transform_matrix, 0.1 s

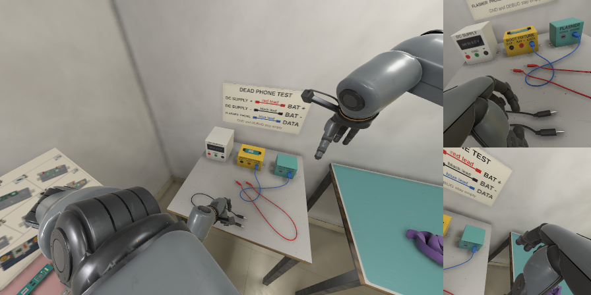R 558 88 424, 0 0 -100, 100 0 0, 96, tips 17 -13 122, 29 106 123, 6 107 125, -18 107 121. L 334 253 60, 25 -30 -92, -72 -69 3, 11, tips 18 -27 108, 26 -65 109, 6 -44 75, -13 -40 66. Base. Head 46 41. Camera 108 61 699, 53 55 -65, 72 -69 0
right matrix: 0.000 1.000 -0.001 0.558 1.000 0.000 0.000 0.088 0.000 -0.001 -1.000 0.424; gripper: 0.096; thumb: 0.017 -0.013 0.122; index: 0.029 0.106 0.123; middle: 0.006 0.107 0.125; ring: -0.018 0.107 0.121
left matrix: 0.646 -0.723 0.245 0.334 -0.660 -0.691 -0.296 0.253 0.383 0.029 -0.923 0.060; gripper: 0.011; thumb: 0.018 -0.027 0.108; index: 0.026 -0.065 0.109; middle: 0.006 -0.044 0.075; ring: -0.013 -0.040 0.066
base: 0.000 0.000 0.000
head: 0.805 0.708

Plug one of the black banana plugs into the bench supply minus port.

right matrix: 0.000 1.000 0.000 0.558 1.000 0.000 0.000 0.088 0.000 0.000 -1.000 0.424
left matrix: 0.635 -0.730 0.251 0.331 -0.669 -0.683 -0.293 0.255 0.386 0.018 -0.922 0.059; thumb: 0.017 -0.027 0.108; index: 0.026 -0.066 0.109; middle: 0.006 -0.043 0.075
base: 0.000 0.000 -0.001
